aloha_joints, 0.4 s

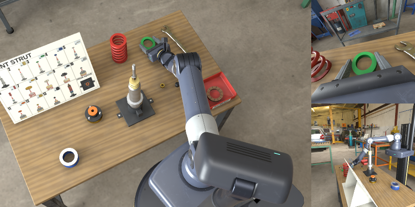R joints 31 102 43 137 38 25, 722 -295 16, 92 -7 -37, -8 -100 1, 70. Torso joints 541. Base. Camera -39 360 1584, 28 -28 -92, -64 -77 4
[0.550, 1.776, 0.743, 2.393, 0.668, 0.436, 0.64, 0.541, 0.000, 0.000, 0.000]

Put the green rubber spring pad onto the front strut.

[0.542, 1.616, 0.952, 2.430, 0.703, 0.386, 0.63, 0.541, 0.000, 0.000, 0.000]
